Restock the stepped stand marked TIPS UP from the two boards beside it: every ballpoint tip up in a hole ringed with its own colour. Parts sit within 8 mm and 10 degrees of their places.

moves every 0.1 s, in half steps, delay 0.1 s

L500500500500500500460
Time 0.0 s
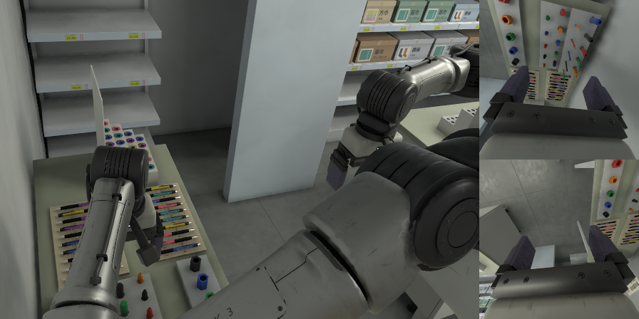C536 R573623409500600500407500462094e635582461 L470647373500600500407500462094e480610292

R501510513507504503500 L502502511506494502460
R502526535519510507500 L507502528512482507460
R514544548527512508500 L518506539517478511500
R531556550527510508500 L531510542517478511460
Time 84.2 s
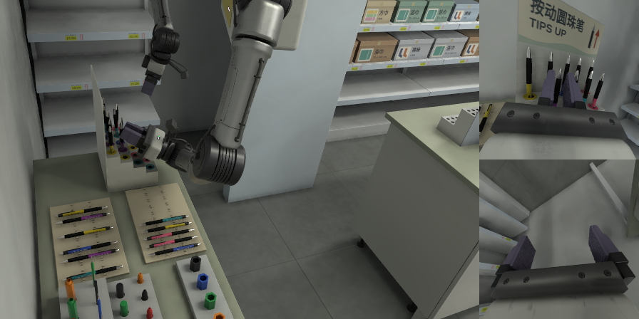C536 R444684596469595500499500400094e443599665 L440673508409458500500500600017e508646446

L503500499
L513500499501498498500
L527500495505498498500
L532502484517496494500e518498492
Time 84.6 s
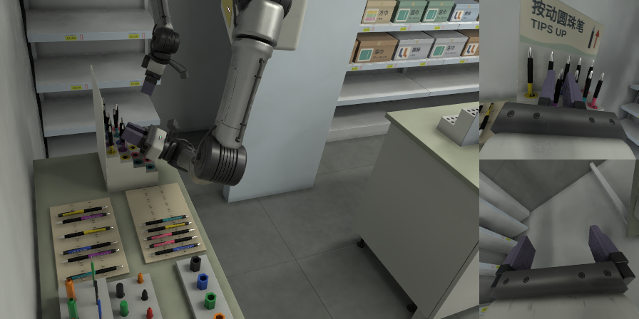C536 R443684596469595500499500400094e443599665 L443673508409458499499498600017e510646445

L526506471530492488500e521498491
L513508454549488482500e526496488
L503512439566484478500e528494483
L497516433576482475500e527490478
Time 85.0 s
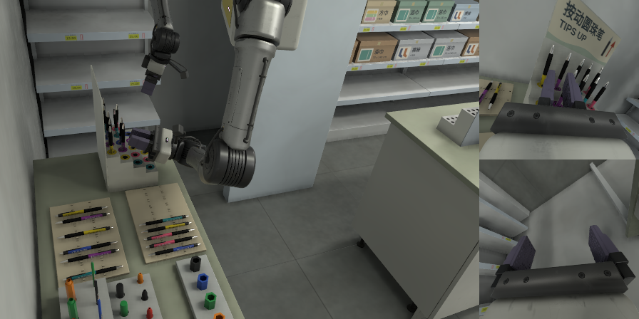C536 R443684596469595500499500400094e443599665 L446675500406471482491471595017e514646443

L493520433580480474500e527486474
L491526437583480473500e523482472
L491530439582478475500e520480469
L489532445584476476500e518478470
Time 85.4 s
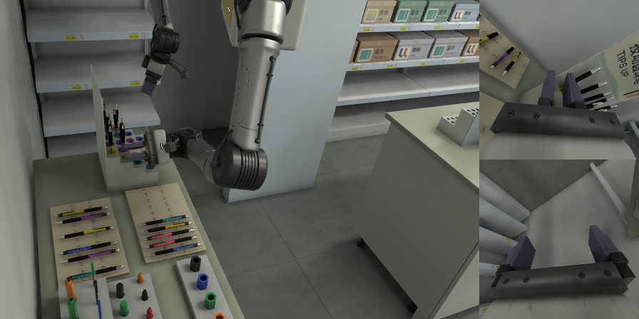C536 R443684596469595500499500400094e443599665 L445680484409512460466423554017e520642436

L487534450583472478500e513478471
L484534456584470482500
L481534459583466488500
L480534463580460491500
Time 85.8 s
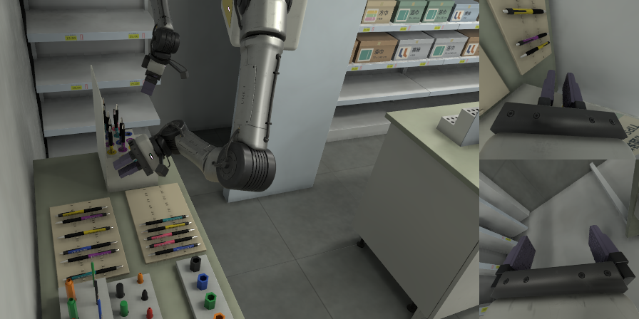C536 R443684596469595500499500400094e443599665 L442686476420545460451413500017e522638432

L478536466579454493500
L476532472576446496500
L475530476572442495500
L473530481568438495500e491514518
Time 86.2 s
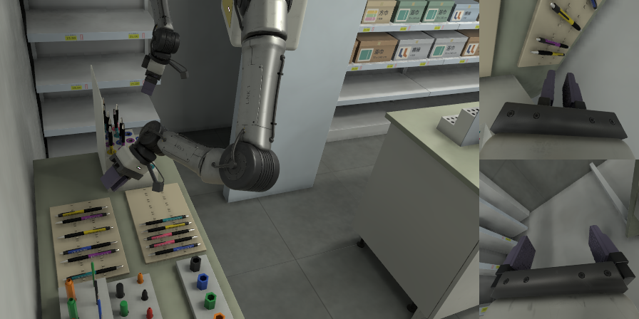C536 R444684596469595500499500400094e443599665 L437694468436570467461434436017e524637431

L472528483562432493500
L470526489557428489500
L470526493554428488500
L473526498548434490500
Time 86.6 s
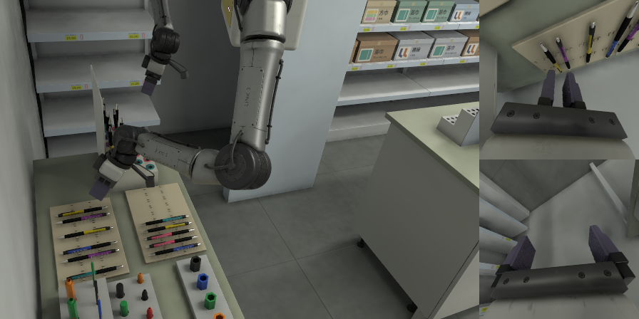C536 R443684596469595500499500400094e443599665 L429700465458588477508478403017e520644440

L477524500541442492500
L483524500528460493500
L489522500516476497500
L496514500
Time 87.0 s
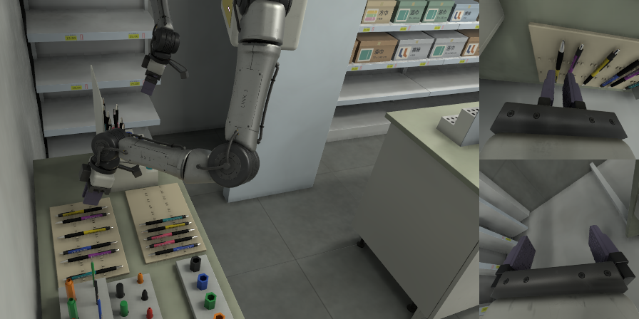C536 R443684596469595500499500400094e443599665 L426705465468594485537498407017e517648446

L500504500502498501500
L500500500
hold
L500504500
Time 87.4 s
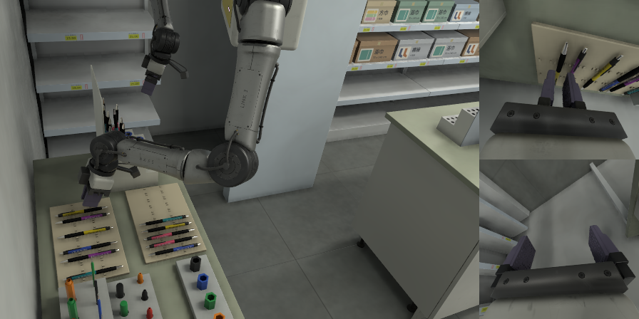C536 R443684596469595500499500400094e443599665 L425706465468594486540500408017e517648448

L500516500
L500530500
L501530503
L502524501
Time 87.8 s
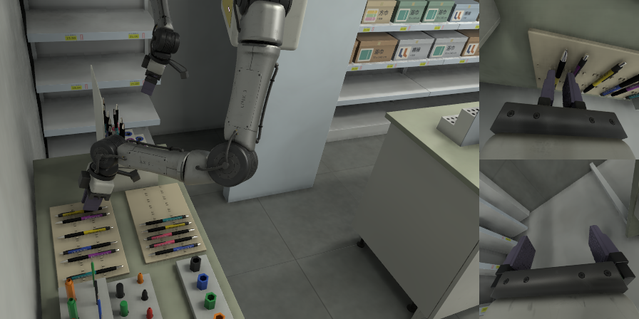C536 R443684596469595500499500400094e443599665 L425711465468594486539500408017e516649449

L501512498
L500504500
hold
L500500500
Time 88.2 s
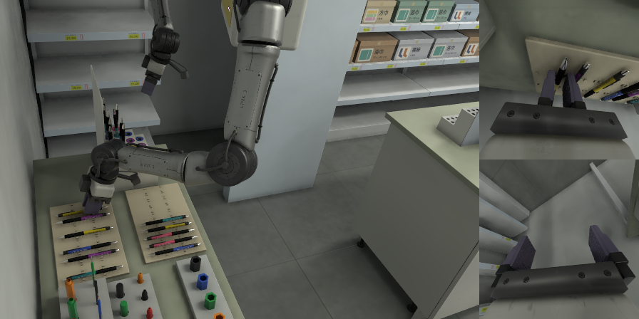C536 R443684596469595500499500400094e443599665 L426713465468594486539500408017e516649450

L501500498500500500483
hold
L500500500
hold
hold
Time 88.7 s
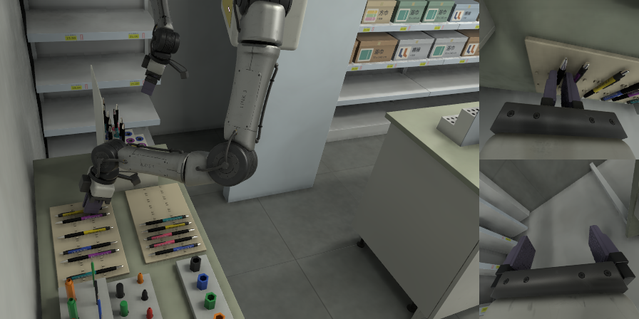C536 R443684596469595500499500400094e443599665 L426713465468594486539500408009e516649450

hold
L500498500
L500484500500502500500
L503468499498504499500e501490479
L507458498494514498500
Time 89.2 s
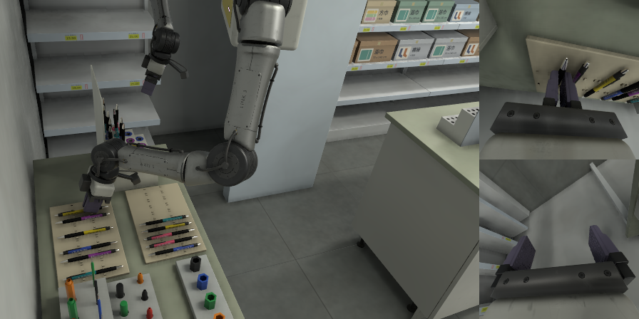C536 R443684596469595500499500400094e443599665 L426712465468594486539500408008e516649449

L513456499491526497500
L520456497482544497500
L529458496473562498500
L534458495468572499500
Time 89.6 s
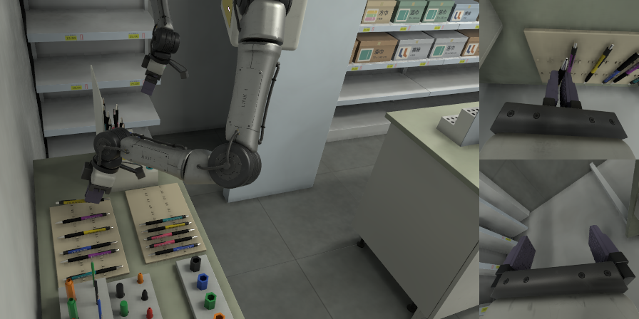C536 R443684596469595500499500400094e443599665 L429701465466593485514489402008e519642438

L536460496467574498500
L537460499463574497500
L537460499461574496500
L536460501459574495500
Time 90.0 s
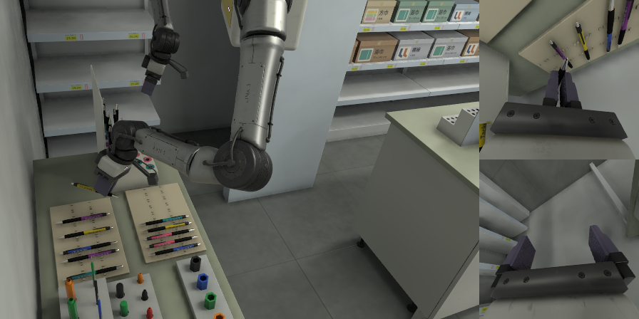C536 R443684596469595500499500400094e443599665 L437692464458589481461464415008e521632425

L533458502455570496500
L532458506452568497500
L531458509449568498500
L525456514447566499500
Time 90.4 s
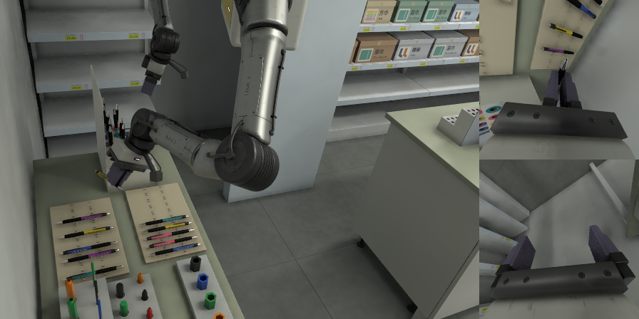C536 R443684596469595500499500400094e443599665 L444684465451584477429446455008e521625418

L520458520444564501500
L515460529443562504500
L510460536442560506500
L503464544441558508500
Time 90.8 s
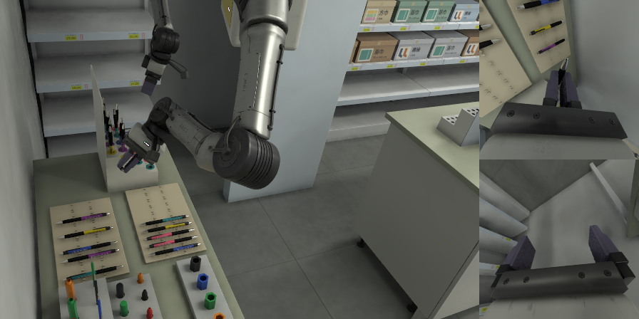C536 R443684596469595500499500400094e443599665 L449674470435571471424440525008e519621416

L496466552441558508500
L491472559441558508500
L488478562443558509500e466516517
L484482565445558511500e462512516
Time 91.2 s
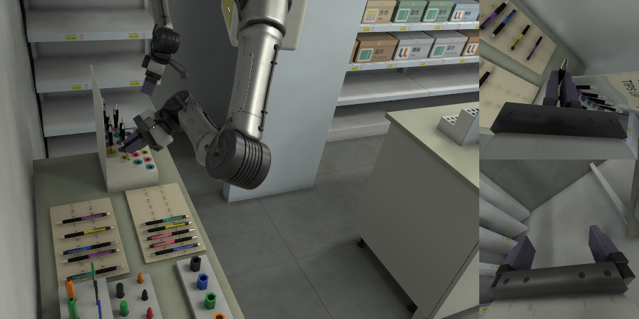C536 R443684596469595500499500400094e443599665 L448668480421556475445456571008e515624418

L482486566446556514500
L483492562454550515500
L487498551463542514500
L491502535475530510500
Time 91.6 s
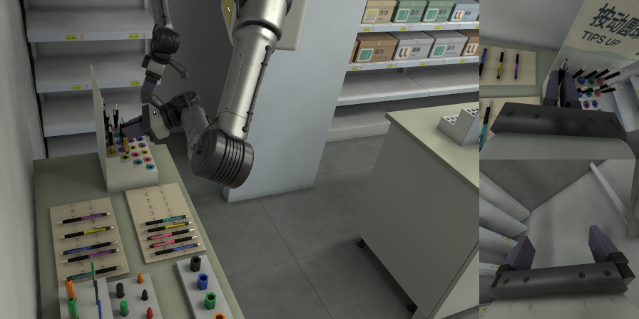C536 R443684596469595500499500400094e443599665 L444665495408539492487490599008e507627422

L494506521485518507500
L497506509
hold
L500500500500500500500
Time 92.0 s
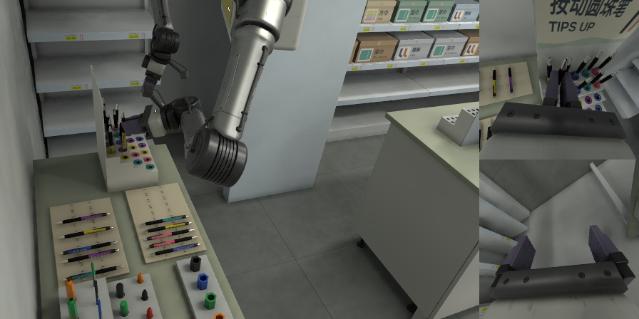C536 R443684596469595500499500400094e443599665 L443665499406534499499500600008e506628423

hold
L500502500
L500510500
L500520500
L502530501
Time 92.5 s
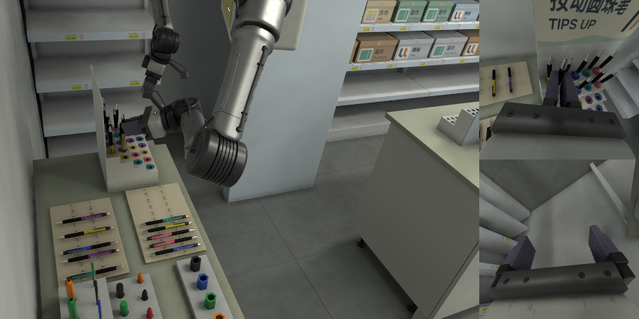C536 R443684596469595500499500400094e443599665 L443668499406534499499500600008e506628424

L502536501
L500542500
L500546500
L500538500
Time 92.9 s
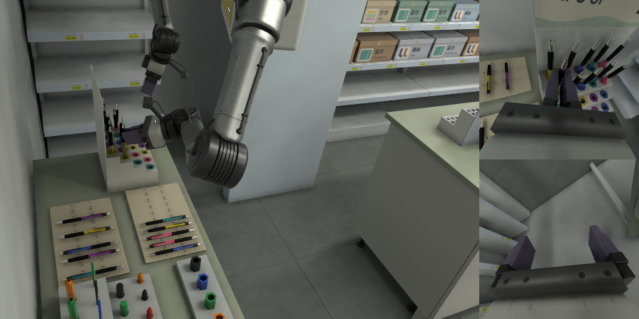C536 R443684596469595500499500400094e443599665 L443676499406534499499500600008e507631426

L500528500e493504506
Le493500502
hold
L500500500
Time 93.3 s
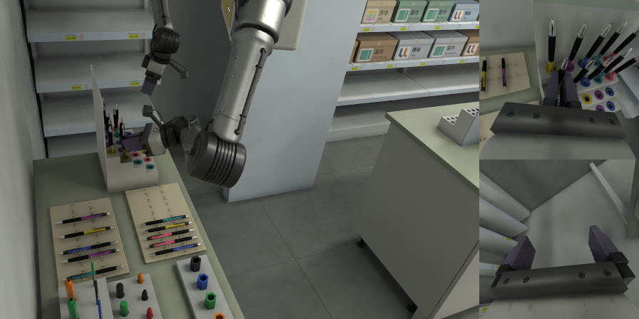C536 R443684596469595500499500400094e443599665 L443680499406534499499500600008e506632427

hold
L500500500500502500510
L500500500500502500509
hold
hold
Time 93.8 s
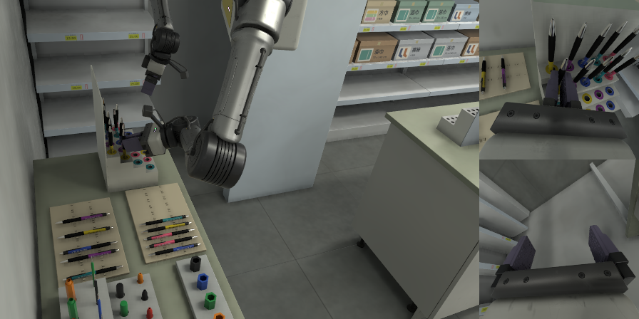C536 R443684596469595500499500400094e443599665 L443680499406534500500500600008e506632427

hold
hold
L503500499
L515500499500498500500
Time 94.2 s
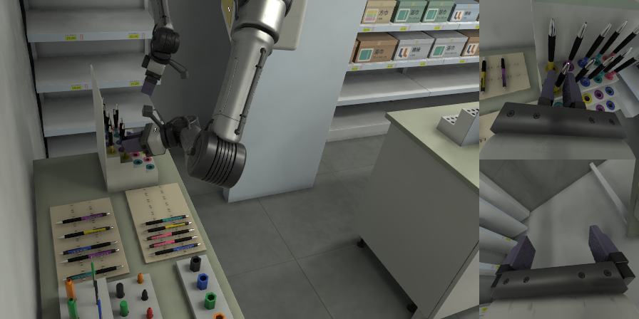C536 R443684596469595500499500400094e443599665 L443680499406534500500500600017e506632427

L527502497503496499500
L530504488510490495500
L525508477519480490500
L516512463533468487500
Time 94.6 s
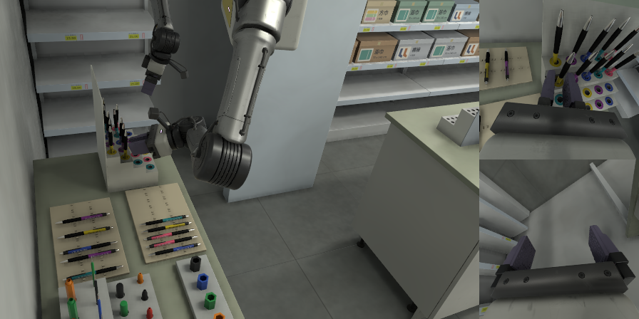C536 R444684596469595500499500400094e443599665 L449681497408538495492493599017e510632426

L509518452544456486500
L502520443552448485500
L497522439556446487500
L495522438560444488500
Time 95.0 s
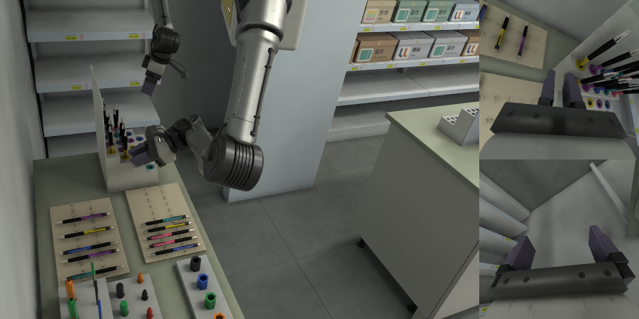C536 R443684596469595500499500400094e443599665 L450685485417552480456461581017e516630424

L495524440560444488500e513482481
L494524442559444490500e511480481
L491522443559444492500e513480481
L492522446560442495500
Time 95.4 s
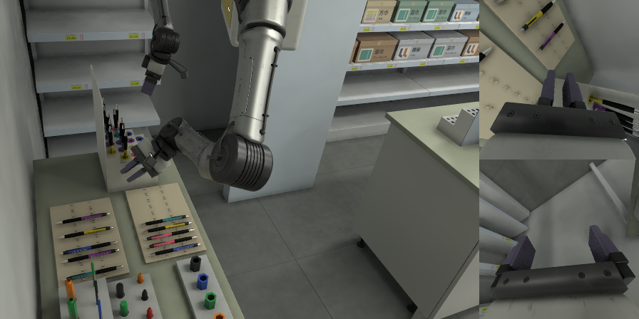C536 R443684596469595500499500400094e443599665 L448690474429566475430440540017e518627421

L492522448557440496500
L490522447555438497500
L487520448554436499500
L487518448552436498500
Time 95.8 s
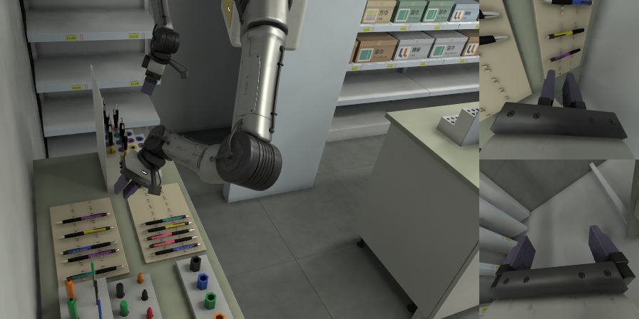C536 R443684596469595500499500400094e443599665 L446694463443579477424438478017e522624418

L487518450551434500500
L485518449549430501500
L487516450544428502500
L487514450540428500500e503504503
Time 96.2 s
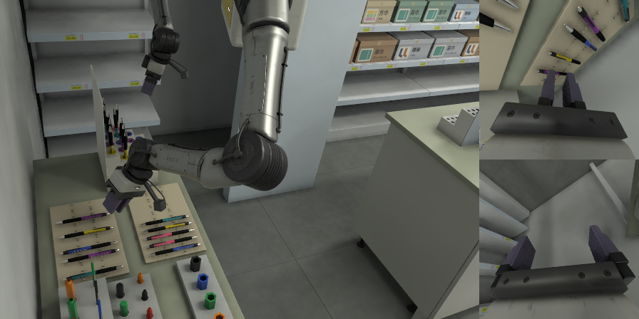C536 R444684596469595500499500400094e443599665 L443698451453586482450457425017e524623417

L487516450537426499500e500506506
L486514452535424498500
L489516455534426500500
L491518460532434501500
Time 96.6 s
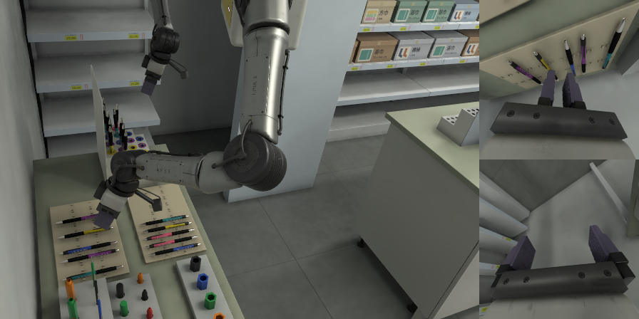C536 R443684596469595500499500400094e443599665 L440702440465592484508486401017e525626419

L491518467525444501500
L493518478516460502500
L496518488510476502500
L500512494
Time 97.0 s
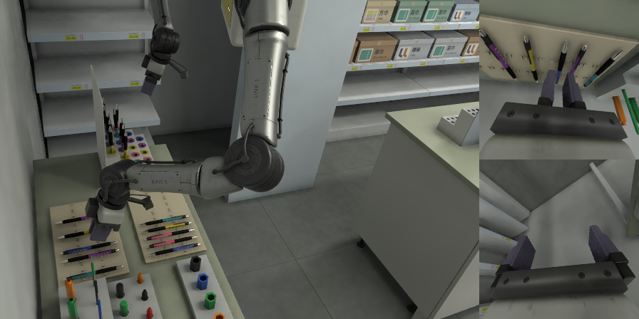C536 R443684596469595500499500400094e443599665 L439706435468594487538500408017e525629422

L500504496500498500500
hold
hold
L499516502
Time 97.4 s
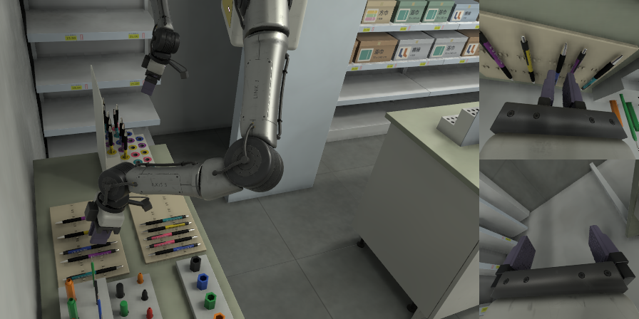C536 R443684596469595500499500400094e443599665 L439707434469594486539500408017e525629423

L499530502
L501532503
L501522503
L500512500
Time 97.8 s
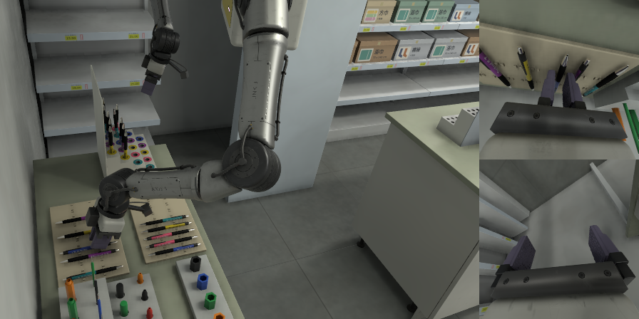C536 R443684596469595500499500400094e443599665 L439712434469594486539500408017e525632425

hold
hold
hold
L500500500500500500483
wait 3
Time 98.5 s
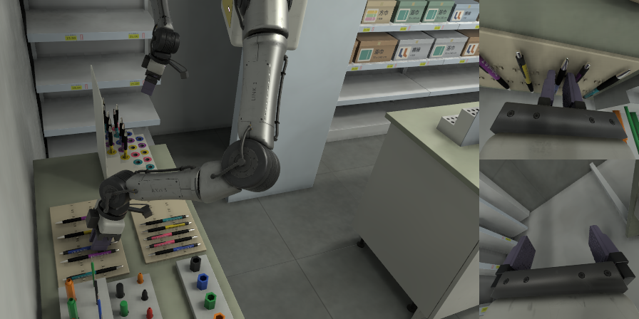C536 R443684596469595500499500400094e443599665 L439713434469594486539500408017e524632426

hold
hold
L500490500
L502474501500502500500
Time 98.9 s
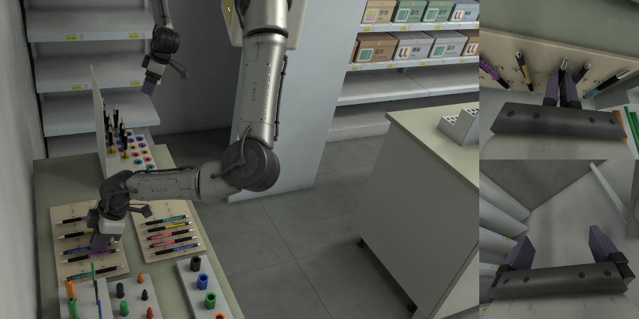C536 R443684596469595500499500400094e443599665 L439713434469594486539500408008e524632426

L507462505496510499500
L514458514493522497500
L524456528486540497500
L534458540479558494500
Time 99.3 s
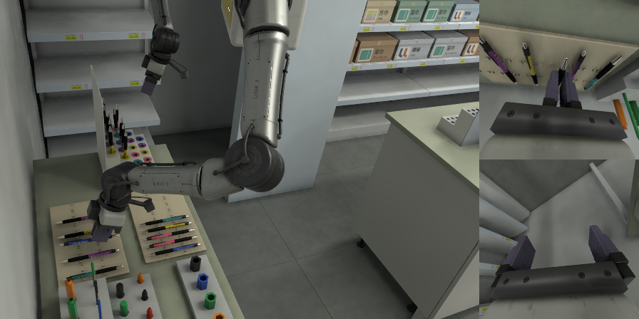C536 R443684596469595500499500400094e443599665 L441705437468594486528496404008e527626420

L541462550474570495500
L544464555472574496500
L542466558470574495500
L542466560469574497500
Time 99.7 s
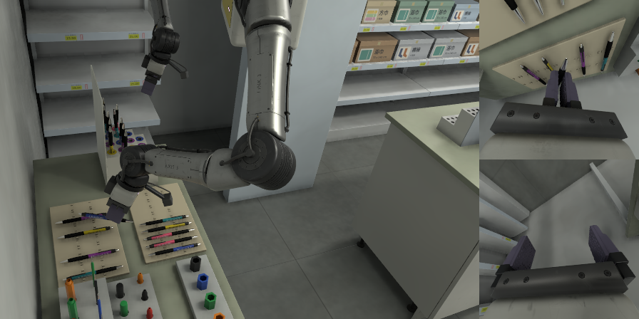C536 R443684596469595500499500400094e443599665 L448697446464592486483479404008e529620415

L539466561467572496500
L538466563463570495500
L532466568461570496500
L525466569460568500500
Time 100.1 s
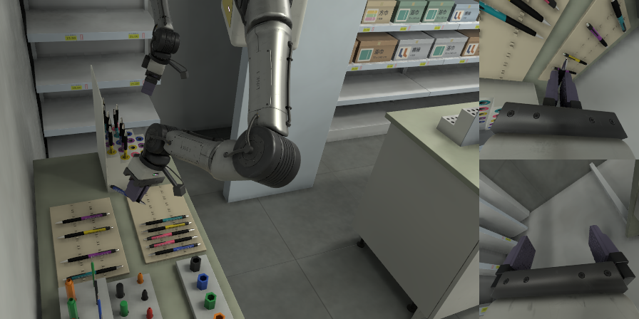C536 R444684596469595500499500400094e443599665 L457689459459590483437459435008e529617413

L518468573457566501500
L508468576454564502500e471540527
L498468580452562503500
L488470583451560505500
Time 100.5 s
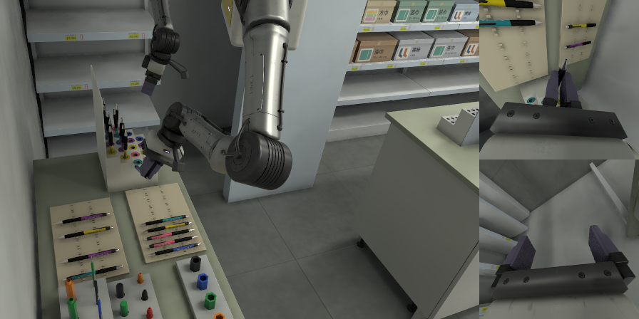C536 R444684596469595500499500400094e443599665 L461682475449583478417446488008e525623417

L482474587452558508500
L473476588453556512500
L466478590453554512500
L461480592453552512500
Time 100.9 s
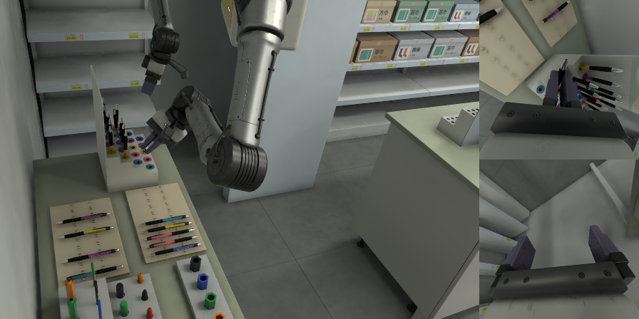C536 R444684596469595500499500400094e443599665 L458676494434571476427447544008e515635428

L459482593452552514500e426530560
L457484593452552514500
L455486592453552517500
L455490592455550517500
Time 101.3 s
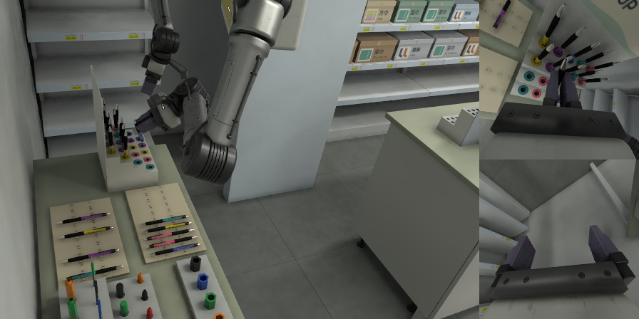C536 R443684596469595500499500400094e443599665 L448672516417553483462468587008e496643445

L457492586457548518500
L461496575463544518500
L470500557471534515500e451490529
L482506538481524512500e465492519
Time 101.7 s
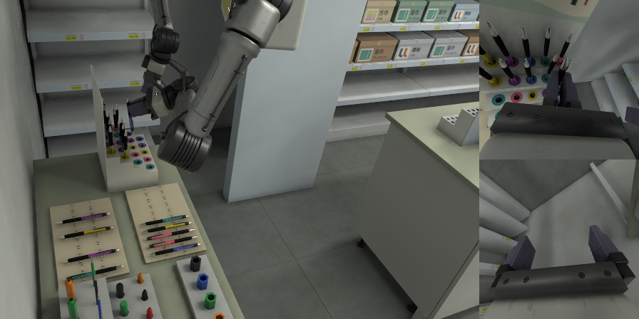C536 R443684596469595501499500400094e443599665 L440670532408540497493491599008e486643452

L490506522491514507500
L497504507
hold
hold
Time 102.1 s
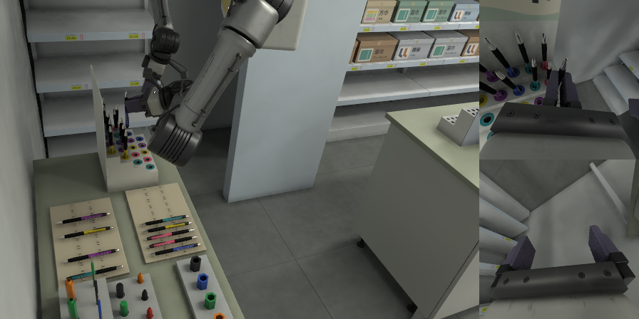C536 R444684596469595500499500400094e443599665 L437671538406534505505500600008e482641455

L500510500
L500520500
L502530501
L502538501
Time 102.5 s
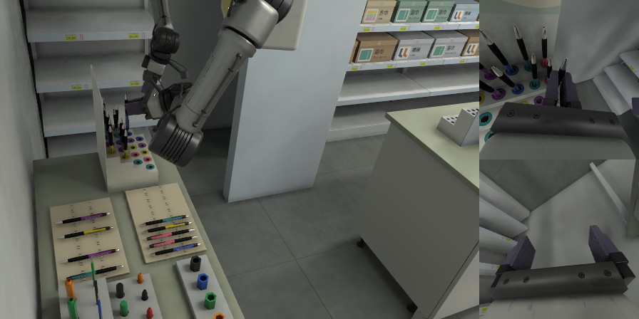C536 R443684596469595500499500400094e443599665 L437674538406534505505500600008e482642456

L500544500
L500544500
L500538500
L500526500
